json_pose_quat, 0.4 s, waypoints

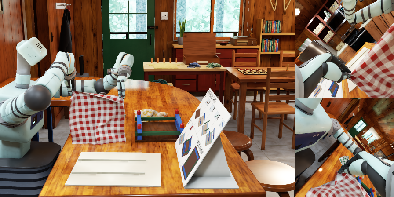R 299 -56 1233, 0 12 -99, 0 99 12, 0, tips 11 45 103, 18 36 103, 4 45 108. L 528 -60 1223, 1 -32 -95, -4 95 -32, 0, tips 9 -35 104, 18 -40 105, 1 -42 105. Base. Camera 695 -1695 1626, -3 97 -24, 100 3 0
{"right": {"position": [0.299, -0.056, 1.233], "rotation": [0.001, -0.001, -0.998, -0.061], "gripper": 0.000, "thumb": [0.011, 0.045, 0.103], "index": [0.018, 0.036, 0.103], "middle": [0.004, 0.045, 0.108]}, "left": {"position": [0.528, -0.060, 1.223], "rotation": [0.002, -0.018, 0.987, -0.161], "gripper": 0.000, "thumb": [0.009, -0.035, 0.104], "index": [0.018, -0.040, 0.105], "middle": [0.001, -0.042, 0.105]}, "base": [0.000, 0.000, 0.000]}

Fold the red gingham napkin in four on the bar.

{"right": {"position": [0.298, -0.019, 1.205], "rotation": [0.000, 0.000, -0.999, -0.043], "thumb": [0.016, 0.069, 0.089], "index": [0.015, 0.021, 0.095], "middle": [0.004, 0.030, 0.099]}, "left": {"position": [0.527, -0.021, 1.195], "rotation": [0.005, -0.016, 0.991, -0.131], "thumb": [0.016, -0.061, 0.090], "index": [0.016, -0.024, 0.096], "middle": [0.004, -0.033, 0.100]}}
